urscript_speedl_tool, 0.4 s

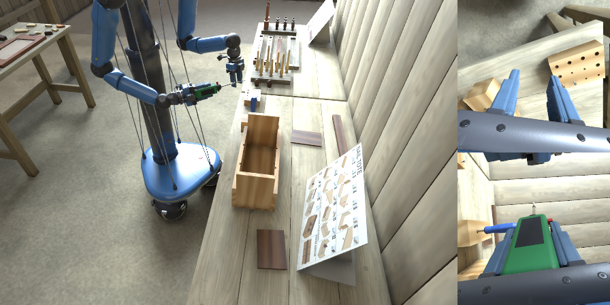R -99 765 1225, 95 -11 29, -14 -98 10, 46. L 39 832 1399, 10 99 -7, 63 -1 77, 40. Base. Camera 993, 0 69 72, 100 1 0

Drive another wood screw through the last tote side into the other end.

speedl(in_tool([-0.026, -0.068, -0.056, 0.16, -0.19, 0.25]), a=5) # right
rq_move(156) # right
speedl(in_tool([-0.130, -0.058, -0.066, 0.03, -0.31, -0.37]), a=5) # left
rq_move(133) # left
set_base([0.000, 0.000, 0.000])
